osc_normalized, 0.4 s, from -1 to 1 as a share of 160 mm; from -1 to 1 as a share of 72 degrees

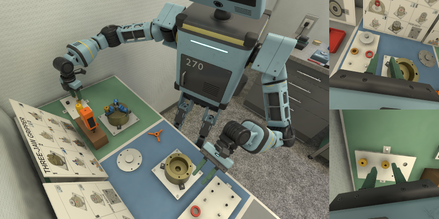R 450 -596 66, 1 0 -100, -8 100 0, 42. L 522 206 151, 74 -21 -64, -27 -96 0, 32. Base. Camera 814 197 771, -60 -33 -73, -53 84 5

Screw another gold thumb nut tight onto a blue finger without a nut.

[0.015, 0.017, -0.113, 0.001, 0.007, 0.008, 0.24, 0.000, 0.000, 0.000, 0.000, 0.000, 0.000, 0.43, 0.000, 0.000, 0.000]
